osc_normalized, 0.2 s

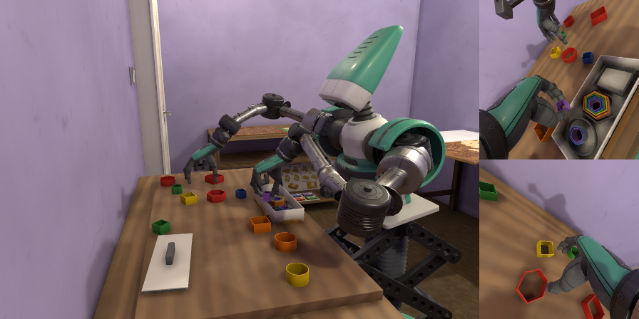R 604 -185 919, 1 1 -100, 99 -14 1, 79, tips 15 0 125, 24 93 125, 7 93 125, -10 40 66, -22 39 59. L 417 10 919, 2 -1 -100, -88 48 -3, 18, tips 15 -29 124, 23 -61 125, 7 -61 125, -10 -42 56, -22 -42 51. Base. Camera 681 980 1282, -18 -95 -24, -98 19 -3

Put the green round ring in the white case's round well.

[0.168, -0.164, 0.004, 0.008, 0.009, -0.164, -0.64, 0.000, 0.000, 0.000, 0.000, 0.000, 0.000, 0.000, 0.000, 0.000, 0.000, 0.000, 0.000, 0.000, 0.000, 0.000, -0.067, -0.230, -0.002, -0.016, 0.003, 0.224, 0.94, 0.000, 0.000, 0.000, 0.000, 0.000, 0.000, 0.000, 0.000, 0.000, 0.000, 0.000, 0.000, 0.000, 0.000, 0.000, 0.000, 0.000, 0.000]
